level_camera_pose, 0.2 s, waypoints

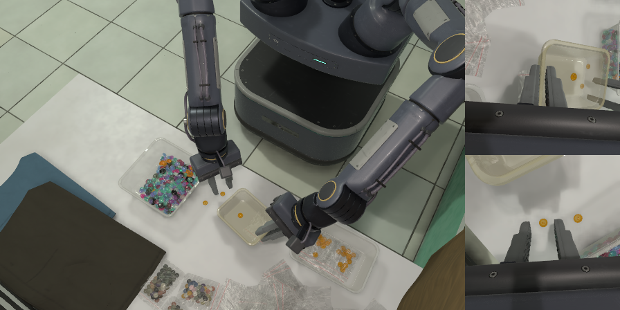R -36 925 459, 11 97 -21, -89 1 -45, 28. L 60 878 318, -60 80 1, -63 -47 62, 7. Camera 968, -1 86 51, 100 1 0
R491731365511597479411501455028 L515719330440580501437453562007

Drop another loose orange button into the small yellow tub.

R491733364510597479411500455028 L515719330440580501437452562005
